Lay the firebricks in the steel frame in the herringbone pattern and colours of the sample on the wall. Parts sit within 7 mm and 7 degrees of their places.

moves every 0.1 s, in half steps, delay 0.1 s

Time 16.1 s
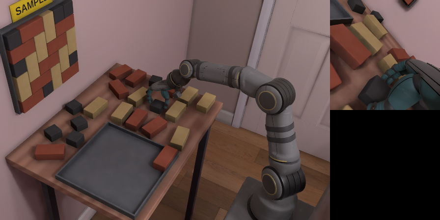C541 R509728517500600500410500544049t513508605i518570606m504570605e589662456

R500502500t500503500i500498500m500497500
R500504500t500505500i500496500m500495500
Ri500496500m500495500
Rt500504500i500495500m500495500
Rt500499500i500495500m500499500
Rt500503500i500498500m500498500
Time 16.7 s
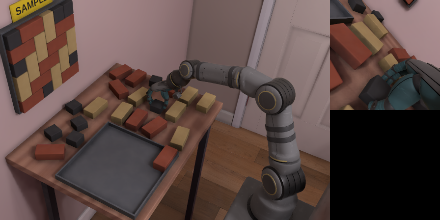C541 R509728517500600500410500544042t513512605i518566606m504566606e589662456

Rt500514498i500493499m500496499
R499496502t501524495i499488497m500493498
R499476502t502526494i499485497m500492498
R500452500t502526493i499484496m500490497
R493426495
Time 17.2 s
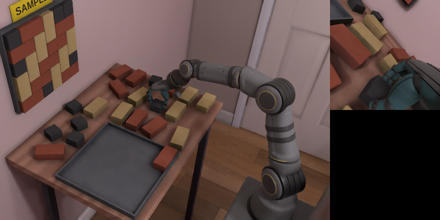C541 R509727517500600500410500544039t513514604i517565605m503565605e589662456

R484412487
R457422464500502500500
R430442439
R407468418
R394484408500502500500
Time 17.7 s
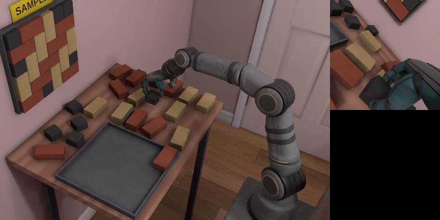C541 R500712510500600500411500545038t513514604i517565605m503565605e586662452

R389494404
R388498401
R388502401500502500500
R391508405
R407520418
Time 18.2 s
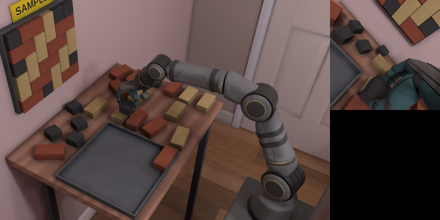C541 R478712491501600500411501546038t513514604i517565605m503565605e574666450

R429530439501502503500
R456526461
hold
hold
hold
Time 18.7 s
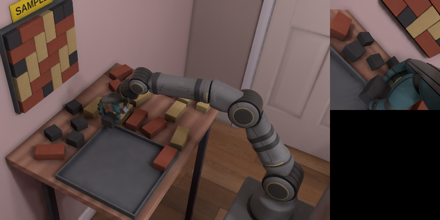C541 R469716483500600500412500547038t513514604i517565605m503565605e568669448

R500500500
hold
R500500500498500499500
R502508501494498498500
R502518501492494494500
R501532503
R501540503
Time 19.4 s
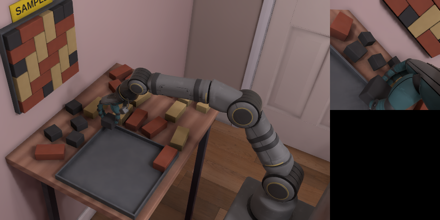C541 R469718482501600498411502546038t513514604i517565605m503565605e567670450

R501542503
R500540504498500499500
R499532508
R498522510
R499512508
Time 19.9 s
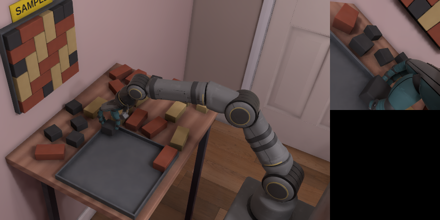C541 R469726483502600496411504545038t513514604i517565605m503565605e566671451

hold
hold
hold
Rt500513498i500492499m500495499
Rt499500500i500500501m500500501
R499500502t500499500i500501500m500501500
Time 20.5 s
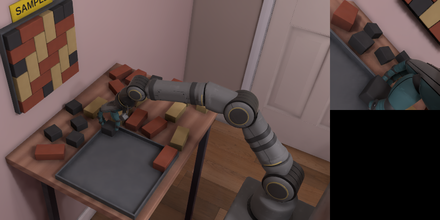C541 R468727484502600496411504545040t513512604i517565605m503565605e566672451

Rt500499500i500502500m500502500
Rt500499500i500502500m500502500
Rt500498500i500503500m500503500
Rt500495500i500504500m500504500
R502496501t499497500
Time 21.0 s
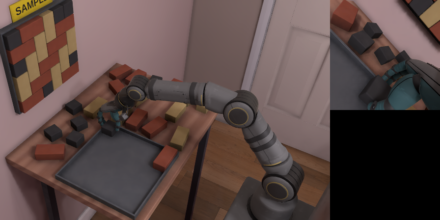C541 R468727484502600496411504545047t513509605i517568605m503568605e566672451

R500478500
R496458498501500503500t500501500
R481440489504500506500t500501500
R461434479506498511500
R435448463510498517500
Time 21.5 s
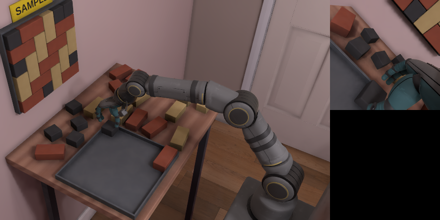C541 R466720483500600497410501545050t513508605i517570605m503570605e565672450

R412468451514498523500
R398488443516498529500
R395504441518498529500
R409518449515496526500
R430526461513498521500
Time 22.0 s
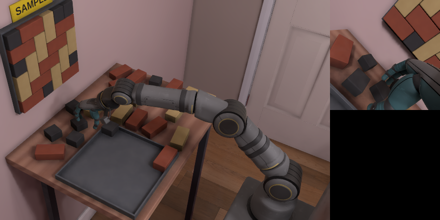C541 R447717473484598507411482542050t513508605i517570605m503570605e556678444

R458522475507498514500
R479514489
hold
hold
hold
